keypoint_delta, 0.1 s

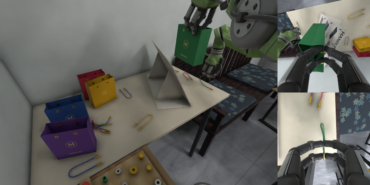R 443 421 738, 5 100 2, 90 -5 44, 0, tips 18 -7 131, 18 6 131, -18 9 130, -18 -9 130. L 222 117 588, -9 94 33, -93 4 -37, 0, tips 18 6 146, 18 -6 146, -18 -6 146, -18 6 146. Base. Camera 509, -1 59 81, 100 2 0

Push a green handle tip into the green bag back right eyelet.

R510446519497500498499501491t500516488i500475479m500476482r500523483 L514547502500501502501501500t500486493i500520489m500520489r500481489 B500500500
